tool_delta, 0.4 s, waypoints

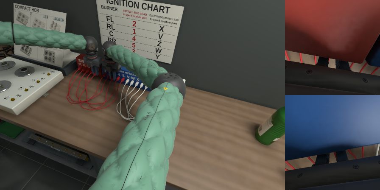R -158 608 791, 1 100 1, 95 0 -32, 14. L -281 609 835, 1 100 2, 95 0 -32, 14. Base. Camera 663, 5 69 72, 100 -7 0

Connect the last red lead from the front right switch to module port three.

R517499499500500500486 L517500499500500500486 B500500500
